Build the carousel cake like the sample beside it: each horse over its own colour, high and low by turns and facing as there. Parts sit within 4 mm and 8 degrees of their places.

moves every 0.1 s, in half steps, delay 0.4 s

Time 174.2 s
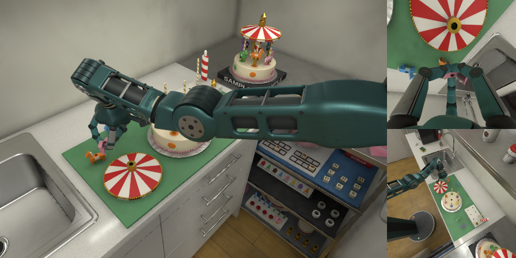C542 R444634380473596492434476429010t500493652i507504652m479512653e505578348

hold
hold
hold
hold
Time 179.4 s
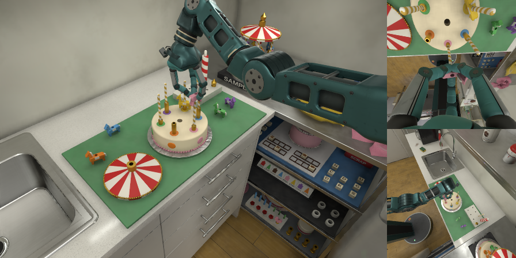C542 R503609413523597492594481529010t500493652i507504652m479512653e543570371

R498500499512502504500
R498500499515502504500
R498498499515502504500
R498498499513504503500
hold
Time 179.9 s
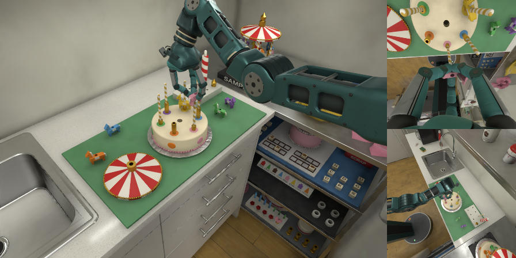C542 R502609413522597495594480528010t500493652i507504652m479512653e543571371

hold
hold
hold
hold
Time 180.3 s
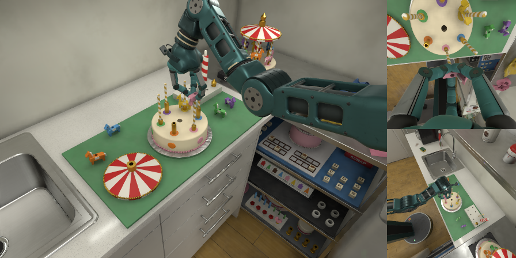C542 R502609413519598503595480524010t500493652i507504652m479512653e543578368

hold
hold
R502498501
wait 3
R500502500
R500504500
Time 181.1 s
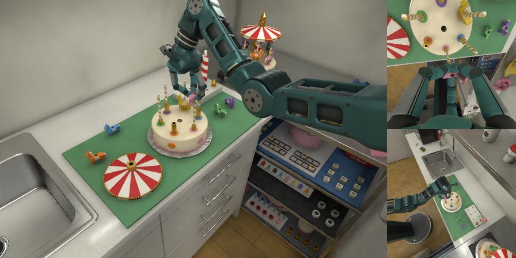C542 R502609413519598504595480524010t500493652i507504652m479512653e543579368

hold
R500504500
R500508500
R501512498
R501516498502500501500
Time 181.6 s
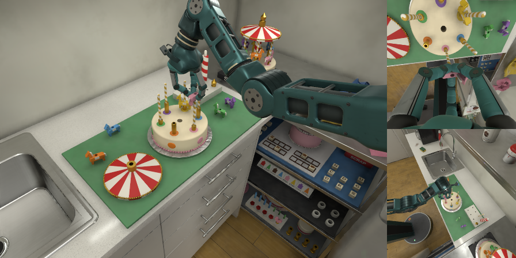C542 R502609413519598504595480524010t500493652i507504652m479512653e543579368

R500520500
R500532500
R500542500501498498500
R500560500
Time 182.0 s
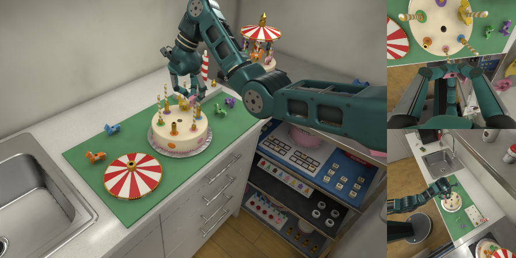C542 R502611413519598504595480524010t500493652i507504652m479512653e543580367

R498570499
R498570499
R500560500500500503500
R500544500
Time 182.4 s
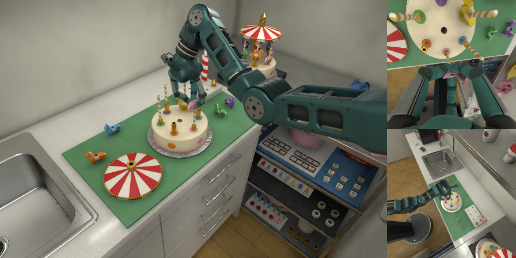C542 R502616413519598505595481524010t500493652i507504652m479512653e544583366

R500528500
R500516500
R500510500
R500506500
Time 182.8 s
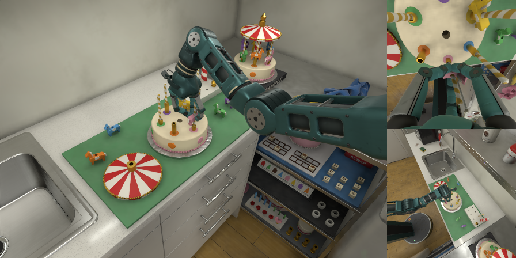C542 R502631413519598505595480524010t500493652i507504652m479512653e546589364

hold
R500502500
R500502500
hold
